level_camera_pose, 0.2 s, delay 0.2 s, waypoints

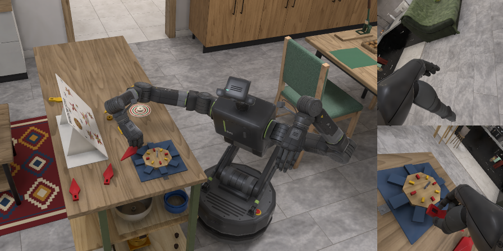R -185 1239 1352, 3 100 3, 77 0 -64, 7, tips 14 32 124, 15 64 125, 7 44 69, -10 40 61, -21 40 55. L 421 1019 1069, 0 100 0, 54 0 84, 96, tips 15 12 123, 21 -106 124, 4 -106 125, -13 -107 122, -28 -104 102. Base. Camera 2103, 3 63 77, 100 -5 0
R454810588503600503577500436007t500500500i500500500m500500500r500500500l500500500 L605755517500600500554500584096t500500500i500500500m500500500r500500500l500500500 B500500500

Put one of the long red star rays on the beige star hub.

R475806576500600501600500506000t505531485i507467484m500500495r499501497l500501497
